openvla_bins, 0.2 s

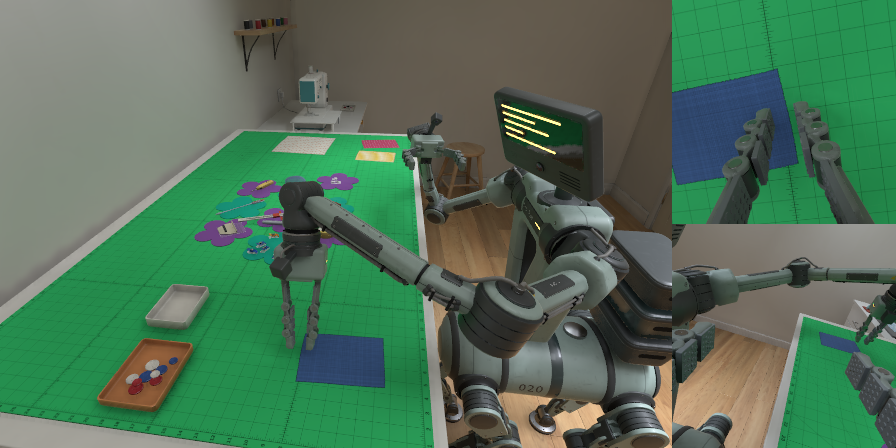R 258 -145 969, 1 55 -83, -100 -1 -2, 116. L -62 195 665, -2 99 16, -100 -4 9, 22. Camera 1406, -1 -87 -49

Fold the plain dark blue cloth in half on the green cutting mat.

128 128 128 128 128 128 255 130 139 131 128 126 127 47
